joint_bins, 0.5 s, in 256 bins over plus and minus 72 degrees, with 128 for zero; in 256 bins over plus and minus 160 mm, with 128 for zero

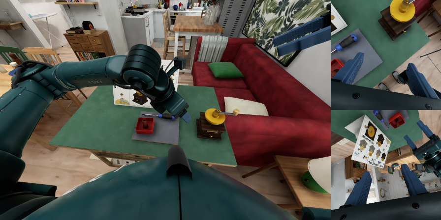R joints 92 73 -54 107 -53 80 -25, 412 -238 1308, 28 72 -63, -93 36 0, 56. L joints 85 27 -74 129 -108 83 49, 361 -16 1115, 31 -39 -87, -77 -63 1, 80. Torso joints 469. Base. Head 5 48. Camera 108 7 1395, 67 6 -74, 9 -100 0

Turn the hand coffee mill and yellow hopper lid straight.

done
